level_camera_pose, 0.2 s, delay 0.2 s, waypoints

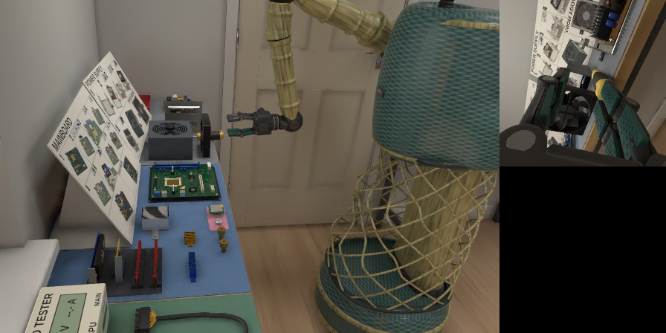R -23 580 1476, -98 8 -17, 8 100 2, 45. Base. Camera 638, 3 45 89, 100 -7 0
R494645619402508483508600502045 B500500500

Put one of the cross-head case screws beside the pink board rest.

R489628624406531485530595506018
